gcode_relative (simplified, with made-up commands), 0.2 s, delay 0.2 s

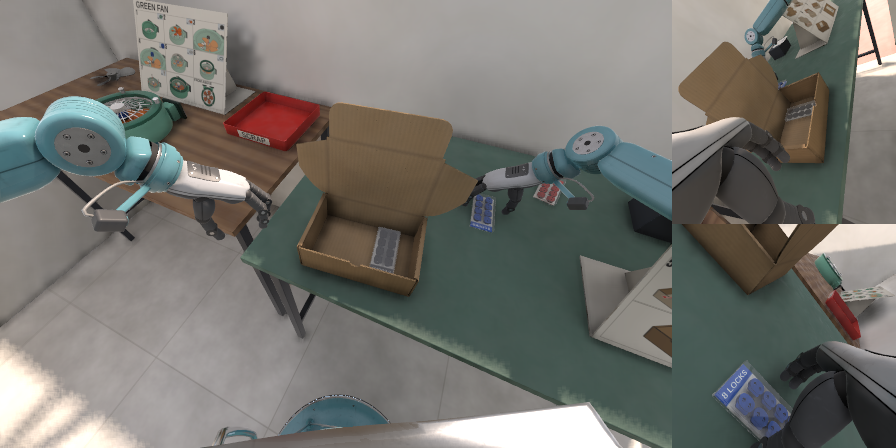R 557 -418 28, 9 -8 -99, 47 88 -3, 78, tips 15 0 124, 22 93 125, 4 93 125. L 446 133 154, -3 -1 -100, -31 95 0, 57, tips 15 -11 125, 21 -83 126, 4 -83 125. Base. Camera 166 -7 513, 60 -6 -80, -9 -100 0

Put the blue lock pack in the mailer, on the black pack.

T1 G91 G1 X0.0 Y-0.2 Z-0.8
T1 M100 (index) -1.0 0.6 0.0
T2 G91 G1 X0.0 Y0.0 Z0.0 A0.0 B0.0 C0.0 S57.0
